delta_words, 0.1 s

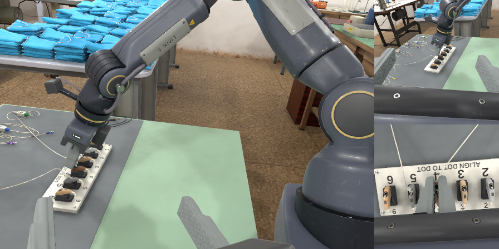R -211 399 544, -39 92 3, 7 0 100, 4. L -33 188 187, -39 7 92, 90 23 37, 110. Camera 448, 4 47 88, 100 -10 0

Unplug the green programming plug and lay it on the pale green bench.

R right 0 tipaway 0 close 4 L tipaway 0
